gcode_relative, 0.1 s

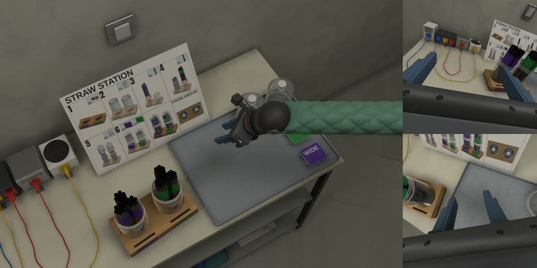R 888 -194 193, 52 38 -76, 49 -87 -10, 46. L 656 419 245, 97 -19 -12, -18 -98 8, 110. Base. Camera 379 233 1407, 39 -27 -88, -59 -81 -2

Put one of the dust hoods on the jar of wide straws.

T1 G91 G1 X10.3 Y-26.3 Z-2.8 A-1.2 B0.6 C-5.6 S45.8
